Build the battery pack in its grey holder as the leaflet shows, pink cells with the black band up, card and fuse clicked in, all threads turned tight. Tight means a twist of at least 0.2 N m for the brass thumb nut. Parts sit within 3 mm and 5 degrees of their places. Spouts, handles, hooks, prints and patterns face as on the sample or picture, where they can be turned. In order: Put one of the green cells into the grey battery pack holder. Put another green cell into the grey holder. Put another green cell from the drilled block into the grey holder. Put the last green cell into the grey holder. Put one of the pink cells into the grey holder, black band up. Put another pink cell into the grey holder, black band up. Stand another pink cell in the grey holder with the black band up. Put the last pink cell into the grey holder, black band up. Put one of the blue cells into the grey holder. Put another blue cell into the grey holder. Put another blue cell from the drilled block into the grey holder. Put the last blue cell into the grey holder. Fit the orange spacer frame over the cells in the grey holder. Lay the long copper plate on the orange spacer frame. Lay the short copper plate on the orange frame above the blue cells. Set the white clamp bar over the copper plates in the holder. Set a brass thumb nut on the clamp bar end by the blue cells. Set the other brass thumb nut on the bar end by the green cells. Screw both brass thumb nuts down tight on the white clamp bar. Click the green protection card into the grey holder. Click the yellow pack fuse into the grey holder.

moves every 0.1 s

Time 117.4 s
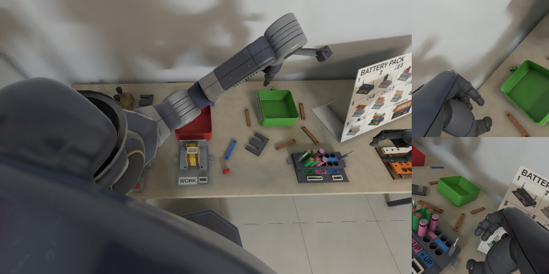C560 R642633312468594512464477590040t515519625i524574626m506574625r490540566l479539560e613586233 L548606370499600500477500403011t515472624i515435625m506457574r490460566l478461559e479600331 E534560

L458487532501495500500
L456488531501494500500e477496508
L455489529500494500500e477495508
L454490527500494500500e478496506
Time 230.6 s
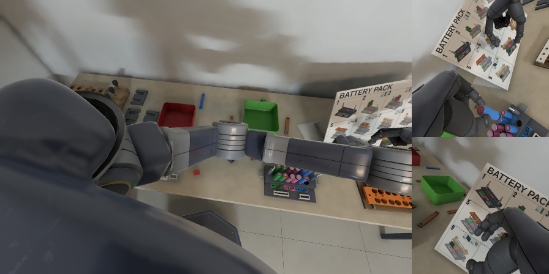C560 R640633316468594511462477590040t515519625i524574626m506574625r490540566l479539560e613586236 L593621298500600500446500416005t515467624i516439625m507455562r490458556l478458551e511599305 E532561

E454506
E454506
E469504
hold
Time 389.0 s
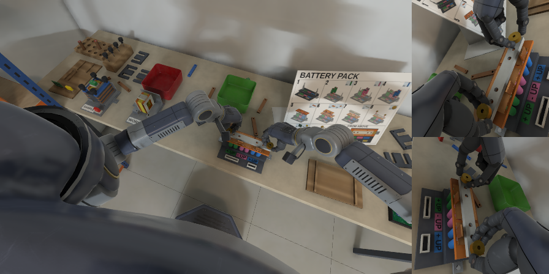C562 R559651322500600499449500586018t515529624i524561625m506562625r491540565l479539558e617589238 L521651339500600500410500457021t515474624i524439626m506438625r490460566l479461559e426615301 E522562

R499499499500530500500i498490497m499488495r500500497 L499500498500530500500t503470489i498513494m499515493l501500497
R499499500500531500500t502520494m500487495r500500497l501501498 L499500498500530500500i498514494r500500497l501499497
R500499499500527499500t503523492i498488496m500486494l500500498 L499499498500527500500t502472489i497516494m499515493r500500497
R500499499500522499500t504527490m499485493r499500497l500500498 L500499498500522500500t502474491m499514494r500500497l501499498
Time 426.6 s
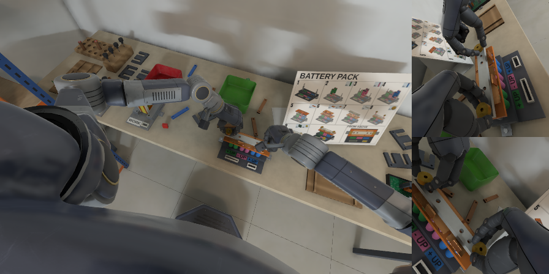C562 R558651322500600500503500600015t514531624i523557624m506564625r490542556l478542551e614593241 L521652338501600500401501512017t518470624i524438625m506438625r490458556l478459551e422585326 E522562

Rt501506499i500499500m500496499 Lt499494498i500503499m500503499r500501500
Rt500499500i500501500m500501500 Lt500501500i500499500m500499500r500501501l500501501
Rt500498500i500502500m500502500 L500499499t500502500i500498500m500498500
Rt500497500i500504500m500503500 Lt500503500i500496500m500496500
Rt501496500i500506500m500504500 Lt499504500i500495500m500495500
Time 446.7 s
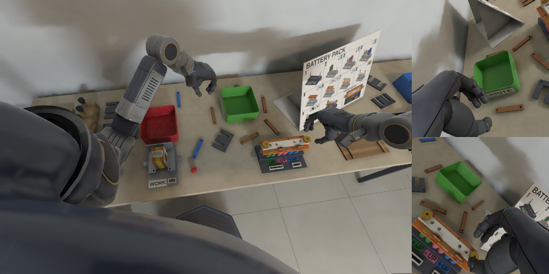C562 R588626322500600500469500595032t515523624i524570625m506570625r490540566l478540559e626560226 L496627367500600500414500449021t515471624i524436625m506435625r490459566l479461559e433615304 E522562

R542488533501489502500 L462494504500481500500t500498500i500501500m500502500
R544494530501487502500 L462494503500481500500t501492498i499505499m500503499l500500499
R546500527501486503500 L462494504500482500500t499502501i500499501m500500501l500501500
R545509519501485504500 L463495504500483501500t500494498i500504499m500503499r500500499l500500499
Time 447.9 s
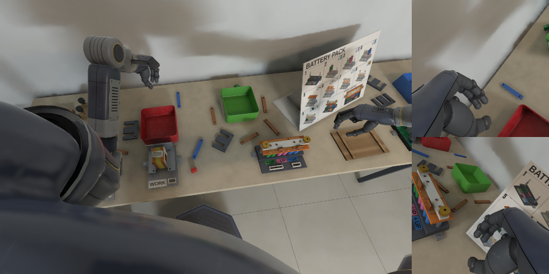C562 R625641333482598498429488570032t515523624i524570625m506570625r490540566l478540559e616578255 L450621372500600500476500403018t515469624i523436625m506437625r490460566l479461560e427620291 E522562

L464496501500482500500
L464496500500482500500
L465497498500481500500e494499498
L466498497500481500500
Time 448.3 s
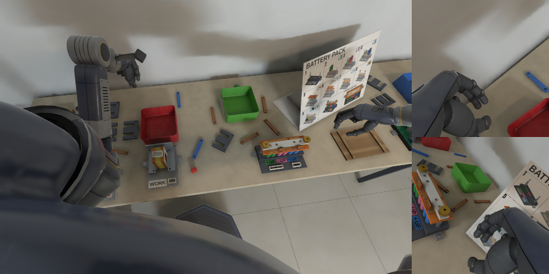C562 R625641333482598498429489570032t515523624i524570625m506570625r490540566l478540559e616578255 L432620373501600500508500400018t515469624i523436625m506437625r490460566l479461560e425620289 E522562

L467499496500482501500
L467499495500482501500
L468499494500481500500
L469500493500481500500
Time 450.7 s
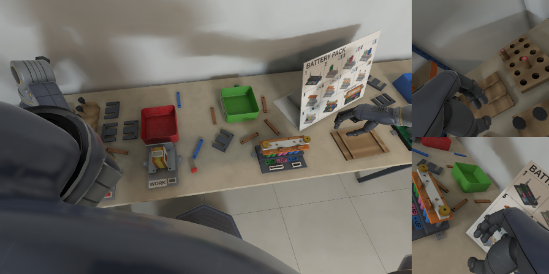C562 R625641333483598498429489570032t515523624i524570625m506570625r490540566l478540559e616578255 L361632336501600500597499524018t515469624i523436625m506437625r490460566l479461560e422620283 E522562

L478508478500482500500
L478508478500482501500
L478508478500481501500
L478508478500481500500
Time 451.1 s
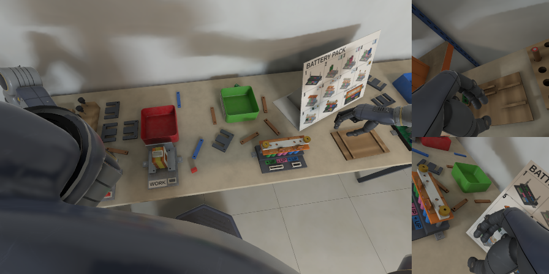C562 R625641333483598498429489570032t515523624i524570625m506570625r490540566l478540559e616578255 L352636327500600501586500551018t515469624i523436625m506437625r490460566l479461560e420619284 E522562

L478508478500482500500e487492502
L478508478499482500500
L479508477499481500500
L481508477500481500500
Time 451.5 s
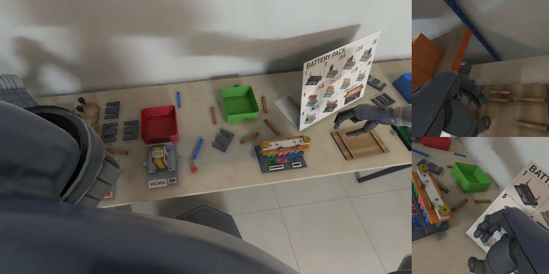C562 R625641333483598498429489570032t515523624i524570625m506570625r490540566l478540559e617578255 L342640317500600500568500573018t515469624i523436625m506437625r490460566l479461560e415615285 E522562

L484509478500482501500
L486510478500482501500
L488510477499481501500
L490510476499481501500
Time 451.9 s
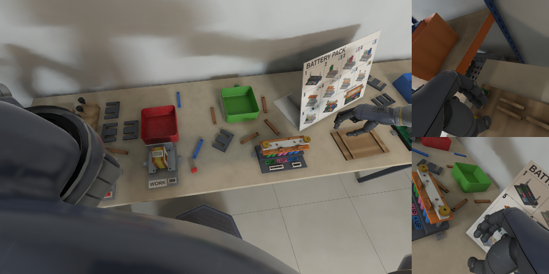C562 R625641333483598498429489570032t515523624i524570625m506570625r490540566l478540559e616578255 L337644309499600499548501588018t515469624i523436625m506437625r490460566l479461560e411612287 E522562

L493511476499482500500
L495512477498482500500
L497512476498481501500
L499512476498481501500
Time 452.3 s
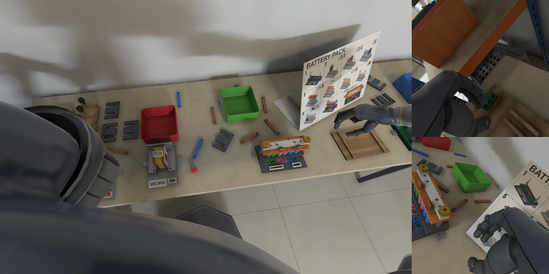C562 R625641333483598498429489570032t515523624i524570625m506570625r490540566l478540559e617578255 L334650297499600496518504598018t515469624i523436625m506437625r490460566l479461560e407609287 E522562

L500513476498482500500
L501513476498482500500
L501513477498483500500
L501510481498486500500
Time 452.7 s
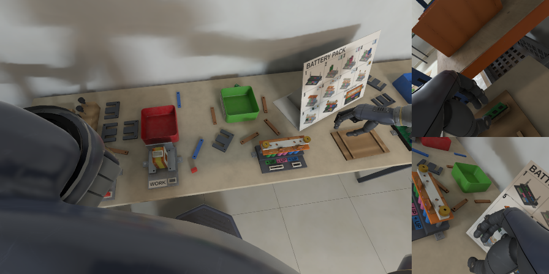C562 R625641333483598498429489570032t515523624i524570625m506570625r490540566l478540559e617578255 L334656287501600493491507599018t515469624i523436625m506437625r490460566l479461560e404606287 E522562

L501507487499490500500
L501504492500494500500
hold
L500499498
L500499499500500500500
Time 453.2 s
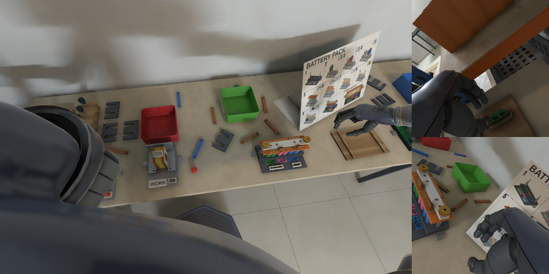C562 R625641333483598498429489570032t515523624i524570625m506570625r490540566l478540559e617578255 L334658285501600493484508598018t515469624i523436625m506437625r490460566l479461560e402604287 E522562

hold
hold
L500508499
L499516500499500500500t500496500i500504500m500505500
L499518501t500495500i500505500
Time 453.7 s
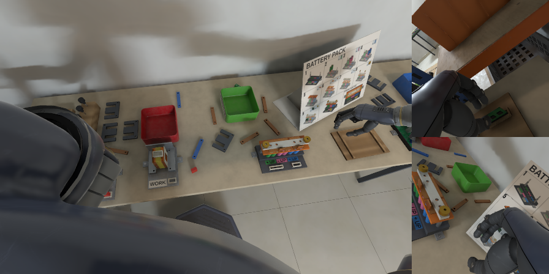C562 R625641333483598498429489570032t515523624i524570625m506570625r490540566l478540559e617578255 L334660285502600492483508598018t515469624i523436625m506437625r490460566l479461560e401603287 E522562

L499515500t500495500m500506500
L500509499t500496500i500505500m500506500
Lt500496500i500505500m500506500
Lt500496500i500505500m500506500
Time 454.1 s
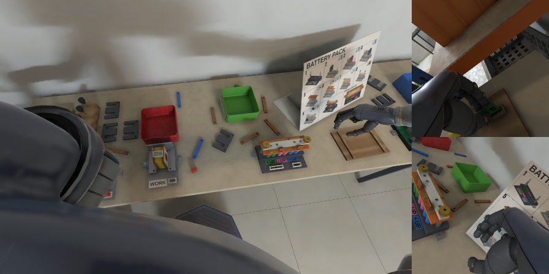C562 R625641333483598498429489570032t515523624i524570625m506570625r490540566l478540559e617578255 L334666285501600491483509598005t515464624i524443626m506445626r490460566l479461560e400601288 E522562

Lt500501500i500505500m500501499
Lt500497499i500501499m500503498
Lt501491497i499503498m499504497r500500498l500500499
Lt502484495i499504498m499507497r500500497l500500497
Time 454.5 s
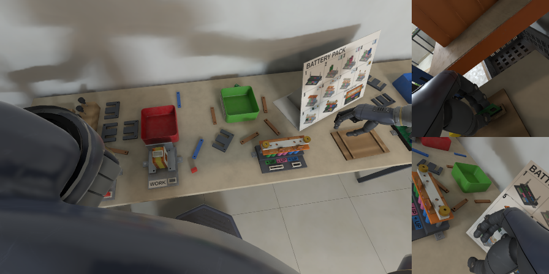C562 R625641333483598498429489570032t515523624i524570625m506570625r490540566l478540559e617578255 L334666285501600491483509598003t515464625i524446625m507446625r490460566l479461560e400601288 E522562

Lt502484494i499506498m499507497l501500497
Lr500500497
Lt501486495m500508496r500500497l501499498
Ll500500498
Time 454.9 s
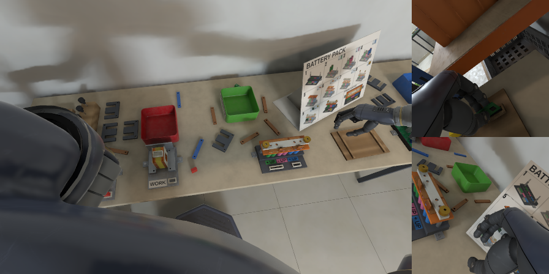C562 R625641333483598498429489570032t515523624i524570625m506570625r490540566l478540559e617578255 L334666285501600491484509598001t515462624i524445625m506446626r490460563l479461557e400601288 E522562

Lr500500497l500500498
L500498499r500500497l500500498
L500489500
L500479501r500499497l500499498
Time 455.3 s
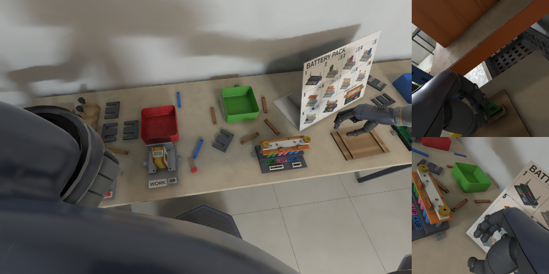C562 R625641333483598498429489570032t515523624i524570625m506570625r490540566l478540559e617578255 L334664285501600491484509598001t515462624i524446625m507446625r490460559l479460554e400602288 E522562

L498474507500504500500
L497474515501508500500
L494477524502513500500r499499499l500499498
L492479531502517500500
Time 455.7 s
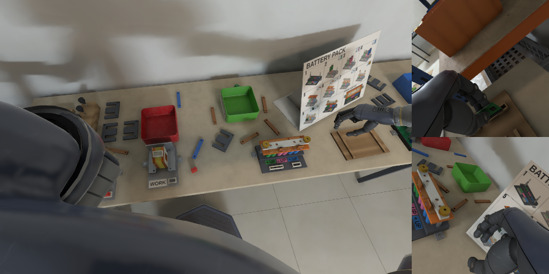C562 R625641333483598498429489570032t515523624i524570625m506570625r490540566l478540559e617578256 L333654290500600492492508599001t515462624i524446625m507446625r490459557l479459552e402602290 E522562

L490480535502518500500
L490480535502518500500r500499499
L491480535502518500500
L493480534502519499500
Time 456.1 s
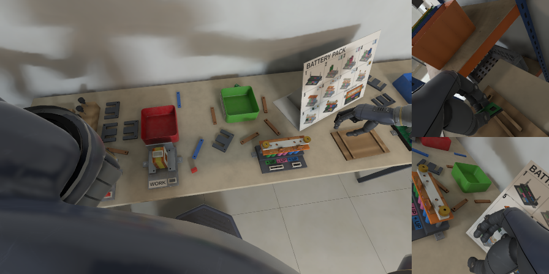C562 R625641333483598498429489570032t515523624i524570625m506570625r490540566l478540559e617578255 L328644308499600495523505597001t515462624i524446625m507446625r490458556l478458551e402599295 E522562

L496481533502519499500
L501483533502518500500e502499506
L507485532502518500500
L513487531502519499500
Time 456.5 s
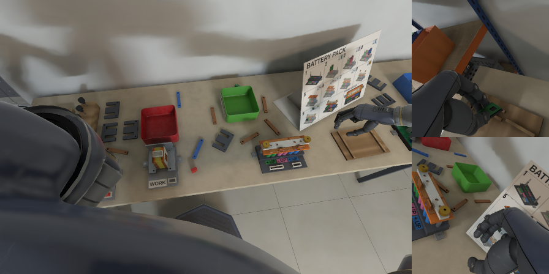C562 R625641333483598498429489570032t515523624i524570625m506570625r490540566l478540559e617578255 L329637323499600498549502587001t515462624i524446625m507446625r490458556l478458551e403598298 E522562

L519489529502519499500
L524491528501519500500
L530493526501518500500
L535495526501518499500
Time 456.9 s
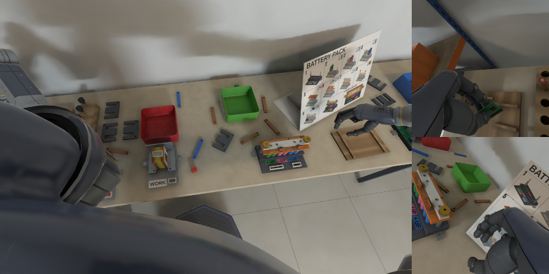C562 R625641333483598498429489570032t515523624i524570625m506570625r490540566l478540559e617578255 L337633335499600500570501571001t515462624i524446625m507446625r490458556l478458551e409604299 E522562

L539496525500519500500
L543497524500519500500
L545498524500518499500
L545498524500518499500
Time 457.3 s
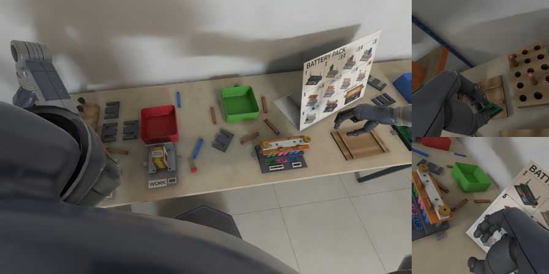C562 R625641333483598498429489570032t515523624i524570625m506570625r490540566l478540559e617578255 L357632348500600500589500546001t515462624i524446625m507446625r490458556l478458551e418612298 E522562

L545499524500518500500e514510497
L545499523500519500500e513508497
L545498523500519499500e513506500
L545498524501518499500e512505502
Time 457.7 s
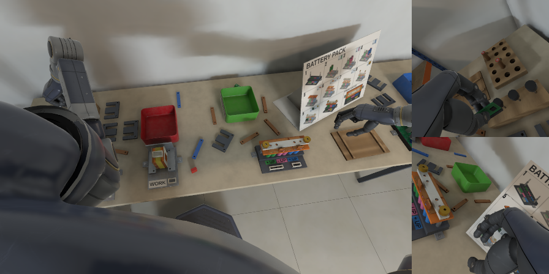C562 R625641333483598498429489570032t515523624i524570625m506570625r490540566l478540559e616578255 L378631359500600500598500518001t515462624i524446625m507446625r490458556l478458551e424616296 E522562

L545498524501518500500
L545498524500519500500
L545498523500519500500
L545499522500519499500
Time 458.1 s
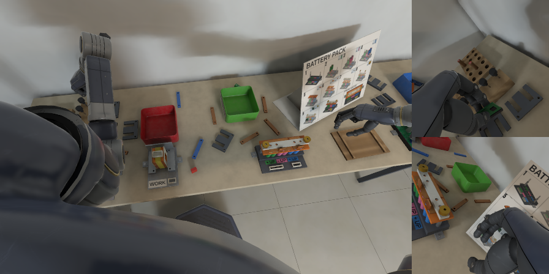C562 R625641333483598498429489570032t515523624i524570625m506570625r490540566l478540559e616578255 L395631368499600500600501493001t515462624i524446625m507446625r490458556l478458551e429617298 E522562

L546499520500518499500
L547498518500518500500
L548498515500519500500
L548498513501519499500e506500504
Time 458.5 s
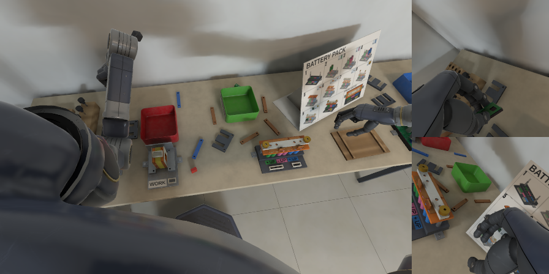C562 R625641333483598498429489570032t515523624i524570625m506570625r490540566l478540559e616578255 L419630378499600500593500462001t515462624i524446625m507446625r490458556l478458551e433618300 E522562

L549499510501518499500e506499504
L549499507500518500500
L551499505500519500500t502486495i498507497
L552498502500519499500
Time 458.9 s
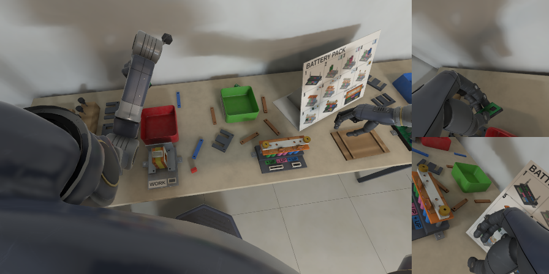C562 R625641333483598498429489570032t515523624i524570625m506570625r490540566l478540559e616578255 L438630382499600500580500440001t515462624i524446625m507446625r490458556l478458551e437618301 E522562

L553498499500518499500
L553499495500518500500
L553499491500518500500e508500503
L552499489500517499500e508500504
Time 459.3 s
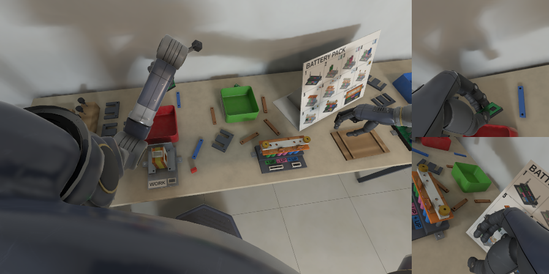C562 R625641333482598498429489570032t515523624i524570625m506570625r490540566l478540559e616578255 L465630380499600500558500418001t515462624i524446625m507446625r490458556l478458551e441618303 E522562

L551499486500516499500e510500503
L551499482500516500500e511500503
L550500479500516500500
L548500477500515499500
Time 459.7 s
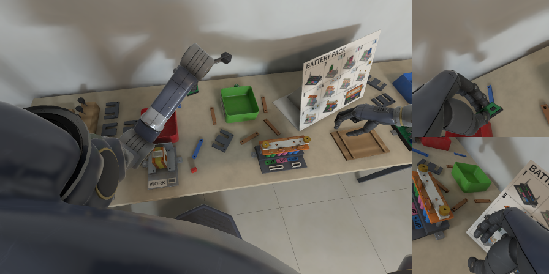C562 R625641333482598498429489570032t515523624i524570625m506570625r490540566l478540559e616578255 L488629373499600500536500407001t515462624i524446625m507446625r490458556l478458551e446619304 E522562

L547499475500514499500
L546499473500513500500
L545500471500512500500e514498505
L544500469500512499500e514497505
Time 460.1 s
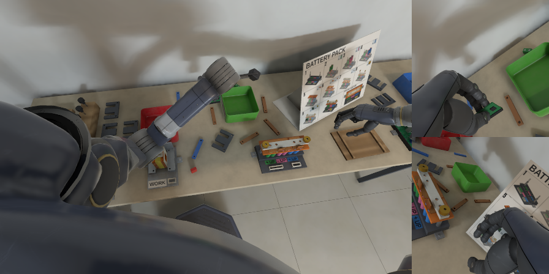C562 R625641333482598498429489570032t515523624i524570625m506570625r490540566l478540559e616578255 L509630361499600500516500401001t515462624i524446625m507446625r490458556l478458551e453618305 E522562

L543499468500512499500
L542499467500511500500
L542500467500511500500
L542500467500511499500
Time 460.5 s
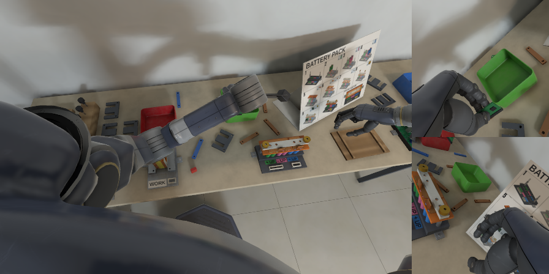C562 R625641333482598498429489570032t515523624i524570625m506570625r490540566l478540559e616578255 L528630347499600501499501400001t515462624i524446625m507446625r490458556l478458551e461617306 E522562

L542501467500511499500e523493505
L541502466500509500500e524492505
L540505465501507499500e527493501
L539508464502505499500e528494496
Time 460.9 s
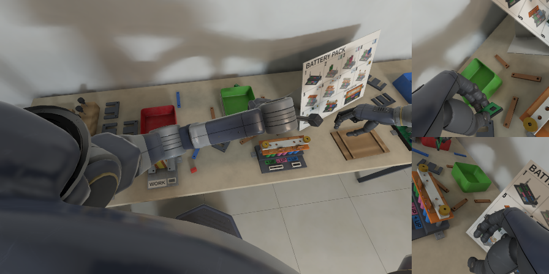C562 R625641333482598498429489570032t515523624i524570625m506570625r490540566l478540559e616578255 L547631332500600501485501401001t515462624i524446625m507446625r490458556l478458551e472614307 E522562

L536512463503501499500e529494492
L534516462504497499500
L530522462505492499500
L525526464506488499500
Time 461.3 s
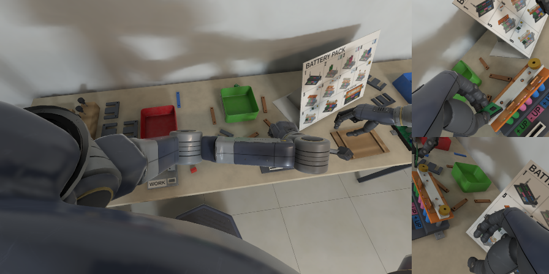C562 R625641333482598498429489570032t515523624i524570625m506570625r490540566l478540559e616578255 L563639316500600507489507401001t515462624i524446625m507446625r490458556l478458551e486612301 E522562

L518527469507485499500
L512529475507485499500
L506534486505488499500
L502537497503492500500
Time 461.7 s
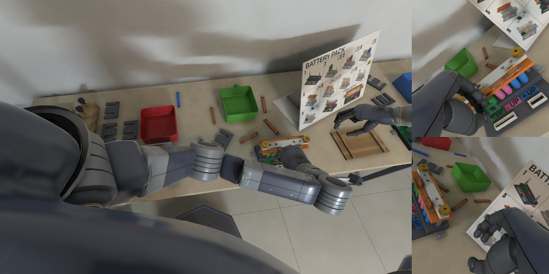C562 R625641333482598498429489570032t515523624i524570625m506570625r490540566l478540559e616578255 L569652306498598517510517402001t515462624i524446625m507446625r490458556l478458551e497610291 E522562

L499531503501496500500
L498520505
L498509503
hold
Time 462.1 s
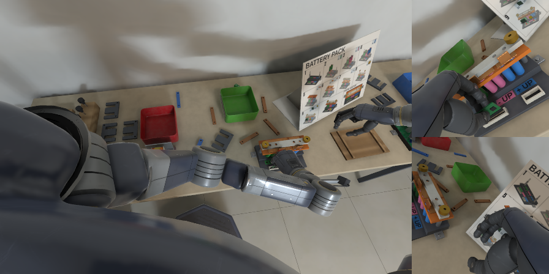C562 R625641333482598498429489570032t515523624i524570625m506570625r490540566l478540559e616578255 L569662307497598518514518403001t515462624i524446625m507446625r490458556l478458551e498611288 E522562

hold
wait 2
L498499500
hold
hold
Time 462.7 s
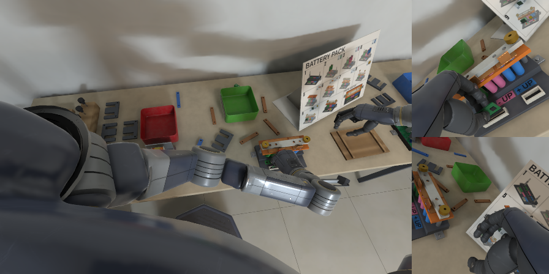C562 R625641333482598498429489570032t515523624i524570625m506570625r490540566l478540559e616578255 L569662307497598518513518403001t515462624i524446625m507446625r490458556l478458551e497611289 E522562

L498499499t501486495i499506498m498507497
hold
hold
L498500500
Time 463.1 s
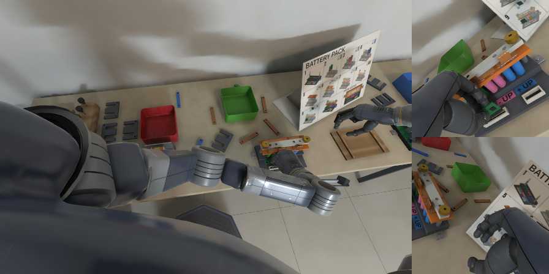C562 R625641333482598498429489570032t515523624i524570625m506570625r490540566l478540559e616578255 L569662307497598518513518403001t515462624i524446625m506446626r490458556l478458551e497611289 E522562

L498501500500501501500
L499501500500502501500
L499500499500502501500
L498500499
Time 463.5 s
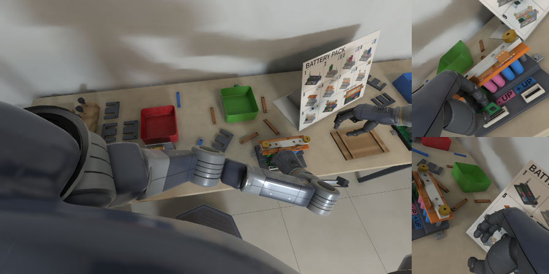C562 R625641333482598498429489570032t515523624i524570625m506570625r490540566l478540559e616578255 L569663307496598518511518402001t515462624i524446625m506446626r490458556l478458551e497611289 E522562

L498501500500501501500
L499502500
L499503499500501500500
L499504499
